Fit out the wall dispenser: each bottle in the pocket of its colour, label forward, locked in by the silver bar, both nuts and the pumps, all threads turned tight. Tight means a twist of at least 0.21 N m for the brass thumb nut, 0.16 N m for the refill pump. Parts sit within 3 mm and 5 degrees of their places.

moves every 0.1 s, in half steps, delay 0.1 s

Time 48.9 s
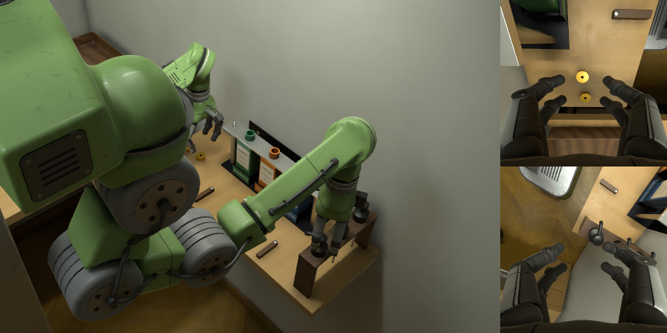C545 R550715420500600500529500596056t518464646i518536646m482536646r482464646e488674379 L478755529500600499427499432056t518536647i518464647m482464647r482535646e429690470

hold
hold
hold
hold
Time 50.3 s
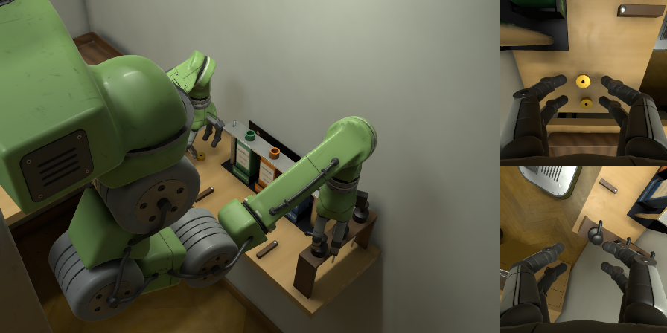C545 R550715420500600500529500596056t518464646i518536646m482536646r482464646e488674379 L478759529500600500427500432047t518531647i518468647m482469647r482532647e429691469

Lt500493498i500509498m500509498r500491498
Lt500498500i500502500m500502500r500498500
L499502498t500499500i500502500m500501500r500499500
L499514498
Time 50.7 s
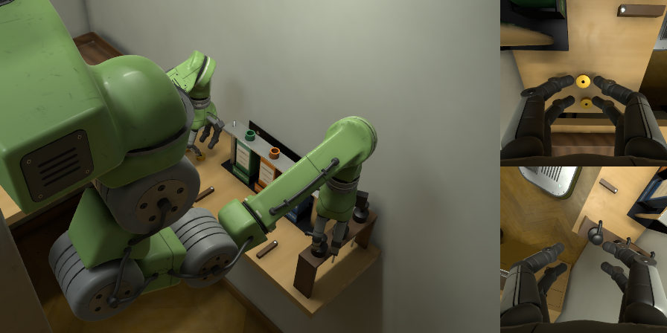C545 R550715420500600500529500596056t518464646i518536646m482536646r482464646e488674379 L478759529500600500427500432028t518522646i518478646m482478646r482522646e429691469

L499526498m500501500r500499500
L500532500
L500532497500498500500
L500528497
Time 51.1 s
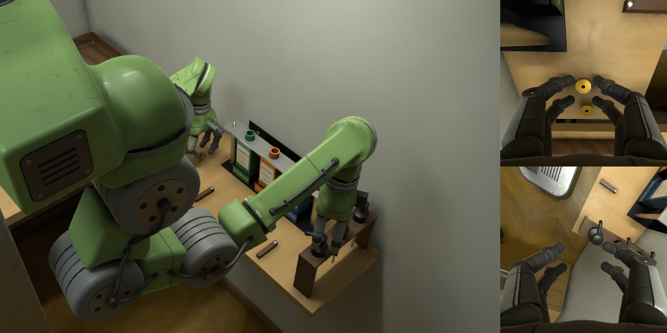C545 R550715420500600500529500596056t518464646i518536646m482536646r482464646e488674379 L479765529500600500427500432027t518521647i518479646m482478647r482522647e429691470

L499522498
L497514497
hold
hold
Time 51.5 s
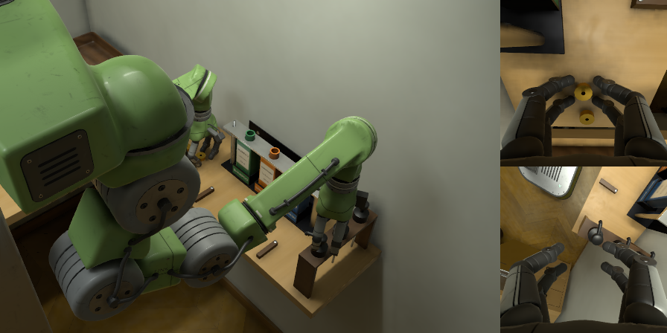C545 R550715420500600500529500596056t518464646i518536646m482536646r482464646e488674379 L479769529500600500427500431027t518521647i518479646m482479646r482522647e430692470

Lt500497500i500502500m500502500r500497500
L497500500t500495500i500505500m500505500r500495500
Lt500495500
Lt500495500i500505500m500505500r500495500
Lt500495500i500505500m500505500r500495500
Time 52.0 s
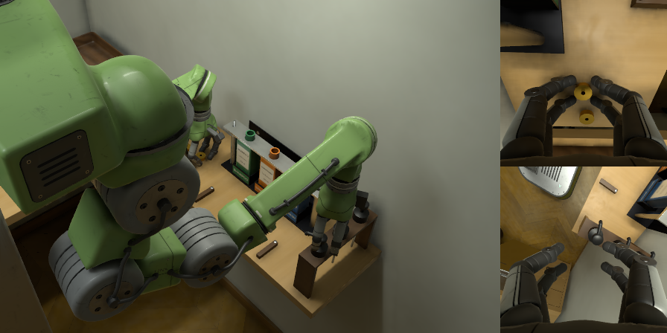C545 R550715420500600500529500596056t518464646i518536646m482536646r482464646e488674379 L479769529500600500427500431019t518517647i518482646m482482646r482518647e430692470

Lt500495500i500505500m500505500r500495500
L500500500t500495500i500505500m500505500r500495500
Lt500495500i500505500m500505500r500495500
Lt500495500i500505500m500505500r500495500
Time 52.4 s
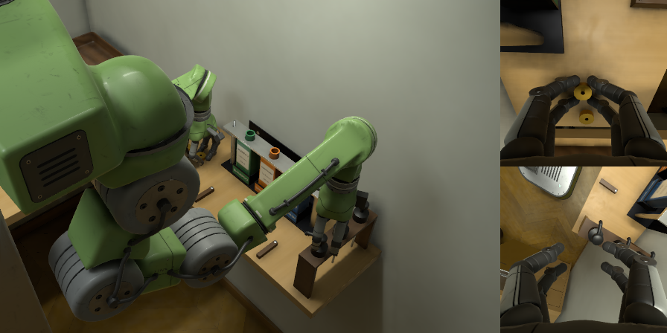C545 R550715420500600500529500596056t518464646i518536646m482536646r482464646e488674379 L479769529500600500427500431008t518512647i518487647m482487647r482513647e430692470

Lt500495500i500505500m500505500r500495500
Lt500499500i500501500m500501500r500495500
Lt500496498i500505498m500504498r500496498
Lt500492495i500512494m500512494r500489494
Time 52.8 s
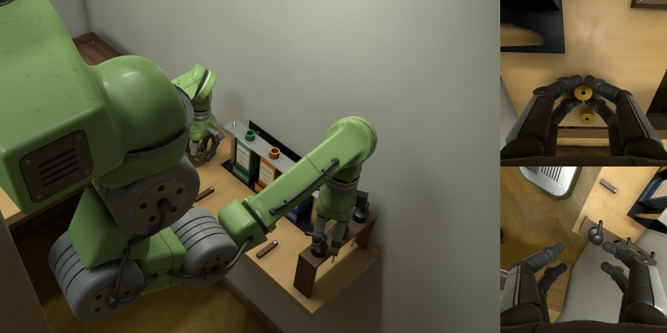C545 R550715420500600500529500596056t518464646i518536646m482536646r482464646e489674379 L479769529500600500427500431002t518508647i518490647m482490647r482509647e430692471

Lt500487493i500519490m500519490r500483490
L499496498t500488494i500519490m500518491r500483491
L499476498r500484492
L499452498i500516492
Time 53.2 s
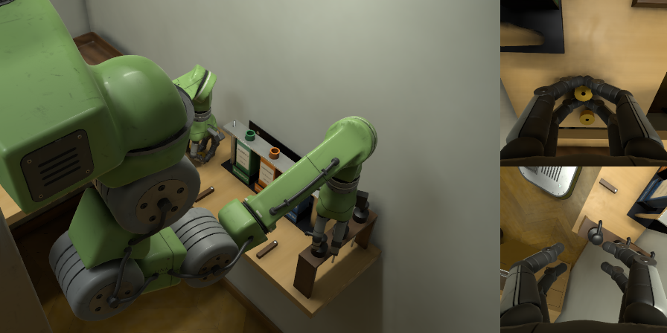C545 R550715420500600500529500596056t518464646i518536646m482536646r482464646e488674379 L479769529500600500427500431000t519505645i518494645m482494645r482506645e430692470

L499424498
L499404498
L502398493
L510402484498502501500
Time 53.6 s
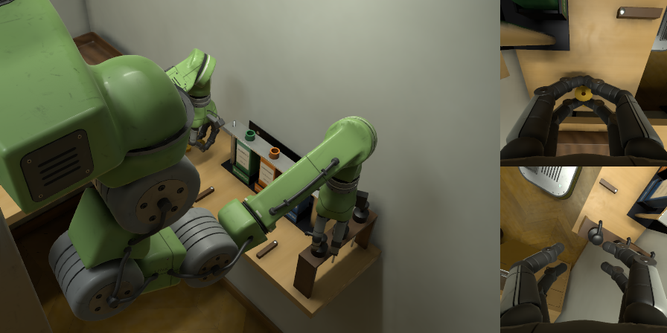C545 R550715420500600500529500596056t518464646i518536646m482536646r482464646e488674379 L479754529500600500427500431000t519505645i518494645m482495645r482506645e429690469

L526412463498504501500
L545420445500506500500
L556434430498508501500
L562446422498508501500
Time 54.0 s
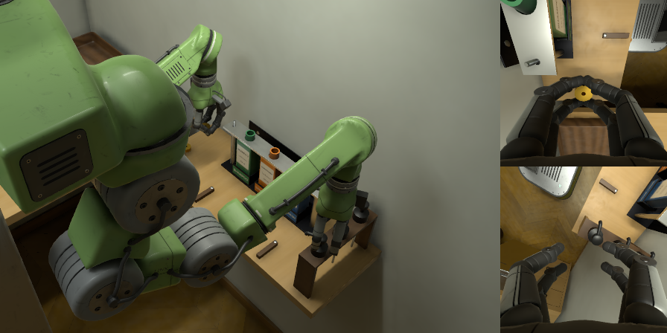C545 R550715420500600500529500596056t518464646i518536646m482536646r482464646e489674379 L484735522501600500426501433000t519505645i518494645m482495645r482506645e431686467

L569458418500508500500
L573464420500510500500
L577470421500510500500
L580476424497508500500
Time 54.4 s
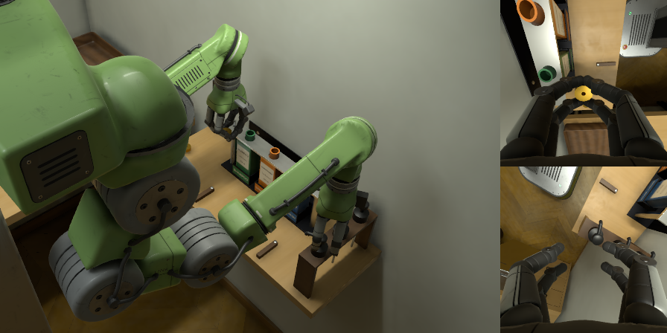C545 R550715420500600500529500596056t518464646i518536646m482536646r482464646e488674379 L499726505500600501421501438000t519505645i518494645m482495645r482506645e437682462

L584482429499508498500
L589484432499510498500
L591488436499510498500
L593490439499508498500
